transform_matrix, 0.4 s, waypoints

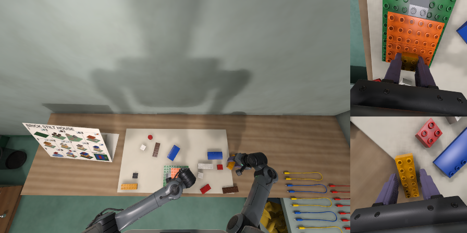R 274 -373 832, 0 20 -98, 58 80 17, 46. L 190 -54 859, 0 0 -100, 100 -2 0, 31. Base. Head 0 68. Camera 217 0 1765, 37 0 -93, 0 -100 0
right matrix: -0.817 0.576 0.003 0.274 0.565 0.800 0.204 -0.373 0.115 0.168 -0.979 0.832; gripper: 0.046
left matrix: 0.023 1.000 -0.001 0.190 1.000 -0.023 -0.003 -0.054 -0.003 -0.001 -1.000 0.859; gripper: 0.031
base: 0.000 0.000 0.000
head: -0.001 1.187

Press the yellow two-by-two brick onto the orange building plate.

right matrix: -0.818 0.575 0.003 0.274 0.564 0.801 0.202 -0.372 0.114 0.167 -0.979 0.827; gripper: 0.006
left matrix: 0.026 1.000 0.000 0.190 1.000 -0.026 -0.002 -0.054 -0.002 0.000 -1.000 0.858; gripper: 0.042
head: 0.000 1.187
